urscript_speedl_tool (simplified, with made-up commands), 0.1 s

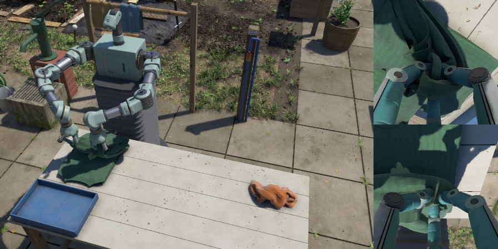R -627 1384 1347, 2 100 8, -70 -4 71, 5, tips 0 -10 144, 5 8 143, -12 4 144. L -462 1389 1302, 2 100 8, 71 4 -70, 6, tips 0 11 144, 8 -2 143, -9 -10 143. Base. Camera 1523, 0 68 73, 100 -1 0

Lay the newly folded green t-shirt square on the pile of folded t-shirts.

right: speedl(in_tool([0.005, -0.003, 0.002, 0.00, 0.00, 0.00]), a=5)
right: rq_move(203)
right: set_thumb([0.000, 0.000, 0.000])
right: set_index([0.000, 0.000, 0.000])
right: set_middle([0.000, 0.000, 0.000])
left: speedl(in_tool([-0.005, 0.002, 0.002, 0.00, 0.00, 0.00]), a=5)
left: rq_move(207)
left: set_thumb([0.000, 0.000, 0.000])
left: set_index([0.000, 0.000, 0.000])
left: set_middle([0.000, 0.000, 0.000])
set_base([0.111, 0.000, 0.00])
